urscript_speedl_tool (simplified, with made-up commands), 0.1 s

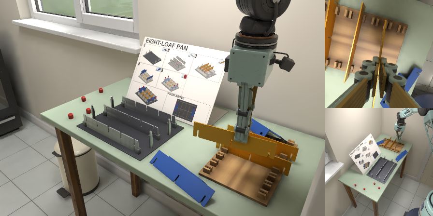R 211 394 588, 1 100 0, -49 0 -87, 2. Base. Camera 542, 0 47 88, 100 1 0

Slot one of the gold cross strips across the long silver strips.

speedl(in_tool([-0.165, -0.050, 0.002, 0.00, 0.01, -0.70]), a=5)
rq_move(255)
set_base([0.000, 0.000, 0.00])
